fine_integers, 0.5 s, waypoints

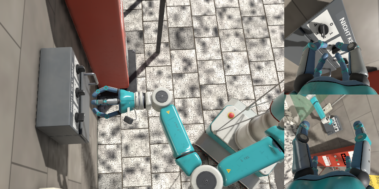R 280 -27 1516, 29 91 -29, 95 -23 21, 126, tips 0 -73 123, 72 0 123, 0 72 123, -72 0 123. L 561 614 1272, 71 70 0, -18 18 97, 32, tips 0 23 123, 23 0 123, 0 -23 123, -23 0 123. Camera 239 740 2263, 22 -24 -95, -74 -67 0
28027,-2676,151597,-15726,-14467,-13729,12610,0,-7254,12322,7236,0,12329,0,7235,12329,-7235,0,12329,56089,61420,127186,4848,17644,15801,3235,0,2279,12336,2348,0,12347,0,-2296,12338,-2292,0,12341

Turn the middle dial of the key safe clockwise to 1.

28008,-2670,151603,-15719,-14472,-13740,12610,0,-7253,12323,7235,0,12329,0,7235,12329,-7235,0,12329,57982,59468,127308,-3586,16006,8676,3266,0,2276,12341,2356,0,12355,0,-2330,12350,-2309,0,12350
